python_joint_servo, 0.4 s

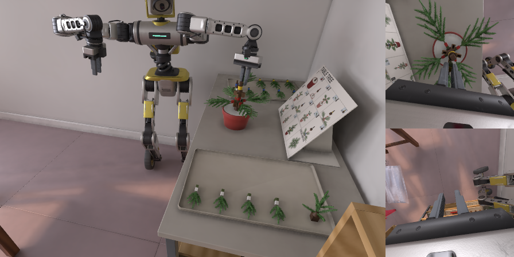R joints 107 54 -91 111 100 -107 -26, 396 -252 1014, -2 -16 -99, -99 12 0, 25. L joints 109 -15 97 99 -99 -89 67, 417 426 990, 15 -9 -98, -51 -86 0, 8. Torso joints 365. Base. Camera 1374 242 1376, -83 -4 -56, -5 100 1
right.servo_j([1.867, 0.936, -1.587, 1.939, 1.745, -1.862, -0.452])
right.gripper.move(0.025)
left.servo_j([1.908, -0.268, 1.696, 1.729, -1.727, -1.559, 1.172])
left.gripper.move(0.008)
torso.move(0.365)
base.move(0.000, 0.000, 0.000)

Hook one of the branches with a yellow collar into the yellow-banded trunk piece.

left.servo_j([1.891, -0.268, 1.707, 1.737, -1.706, -1.544, 1.164])
left.gripper.move(0.000)
